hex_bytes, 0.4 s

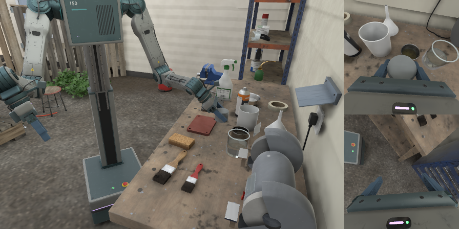R -438 427 670, 42 91 -5, 54 -29 -79, 110. L 256 527 991, 73 65 -20, -26 0 -97, 65. Camera 633, 0 47 89, 100 0 0

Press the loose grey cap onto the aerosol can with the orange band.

807804803800800800000AFA4EC73C7E37FD812807
